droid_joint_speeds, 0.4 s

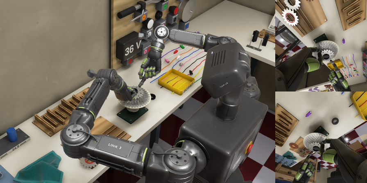R joints 94 54 -90 81 132 -84 113, 492 -178 194, -14 97 -20, -10 -22 -97, 0, tips 33 78 95, 29 105 122, 5 41 64, -10 37 59, -22 37 54. L joints 89 24 -83 94 106 -59 165, 480 -101 193, 9 -97 -21, 14 -19 97, 0, tips 33 -78 94, 29 -109 122, 5 -40 64, -10 -38 59, -22 -38 55. Torso joints 372. Base. Camera -210 768 1067, 47 -62 -63, -77 -64 5

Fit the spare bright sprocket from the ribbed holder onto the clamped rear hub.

[0.02, 0.01, 0.01, -0.02, 0.01, -0.04, 0.00, 1.00, 0.000, 0.000, 0.000, 0.000, 0.009, -0.002, 0.000, 0.000, 0.000, 0.000, 0.000, 0.000, 0.000, 0.000, 0.000, 0.01, 0.02, 0.02, 0.01, 0.02, -0.02, 0.00, 1.00, 0.000, 0.000, 0.000, 0.000, 0.000, 0.000, 0.000, 0.000, 0.000, 0.000, 0.000, 0.000, 0.000, 0.000, 0.000, 0.000, 0.000, 0.000, 0.000]
